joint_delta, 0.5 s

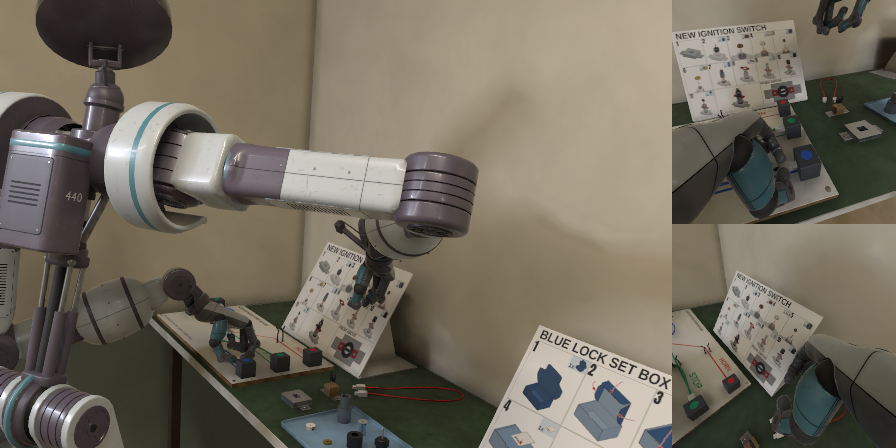R joints 76 94 -83 129 62 -39 59, 496 -395 1008, -5 32 -95, 99 -12 -9, 11, tips 24 36 134, 26 80 135, 9 54 93. L joints 14 17 -36 122 27 -69 21, 424 -105 830, -20 -37 -91, -87 50 -1, 1, tips 25 -42 133, 27 -71 136, 8 -57 78. Torso joints 540. Base. Camera -975 -980 1481, 90 41 -17, 42 -91 6

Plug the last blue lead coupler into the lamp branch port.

R500501500500501501499501t500500500i500500500m499500500 L479507498508486554484499t503486493i502514492m500501501 B500500500
